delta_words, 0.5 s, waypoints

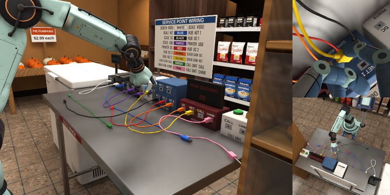R 3 251 941, 24 80 54, 33 -59 73, 21, tips 0 28 102, 13 3 143, -13 3 143. Base. Camera 1153, 0 28 96, 100 -1 0

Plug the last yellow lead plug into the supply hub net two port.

R right 40 up 25 near 45 cw 21 close 15t500500500i481497489m520499489 B500500500
